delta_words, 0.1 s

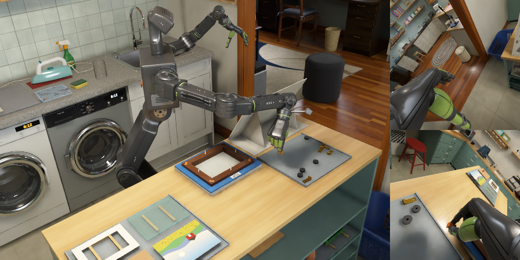R 323 954 1421, 0 100 -1, -50 -1 -87, 0, tips 15 38 124, 16 56 126, 7 45 62, -10 42 56, -22 42 51. L 207 731 2227, 0 100 0, -99 0 -15, 96, tips 15 12 123, 21 -106 124, 4 -106 125, -13 -107 122, -28 -104 102. Base. Camera 1061, -3 50 86, 100 6 0

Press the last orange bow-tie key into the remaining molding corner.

R right 2 down 2 near 1 tipaway 0t502513496i502487495m500500500r500500500l500500500 L right 2 near 1 tipaway 0 B482508480
